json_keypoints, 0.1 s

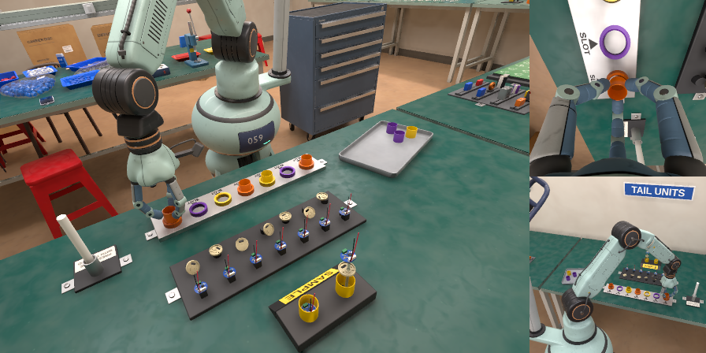R 334 -392 49, 0 -1 -100, 82 -58 1, 25, tips 0 -21 147, 18 10 147, -18 10 146. Base. Camera 853 -441 439, -72 40 -57, 54 84 -9
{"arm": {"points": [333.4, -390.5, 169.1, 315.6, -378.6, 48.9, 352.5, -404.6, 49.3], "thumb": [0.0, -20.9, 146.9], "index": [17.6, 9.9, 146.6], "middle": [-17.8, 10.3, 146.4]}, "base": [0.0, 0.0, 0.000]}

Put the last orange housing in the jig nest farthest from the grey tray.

{"arm": {"points": [333.3, -390.6, 165.1, 320.4, -385.4, 45.0, 347.7, -397.7, 45.3], "thumb": [0.0, -18.5, 146.7], "index": [14.8, 8.2, 145.4], "middle": [-15.0, 8.6, 145.2]}, "base": [0.1, 0.0, 0.000]}
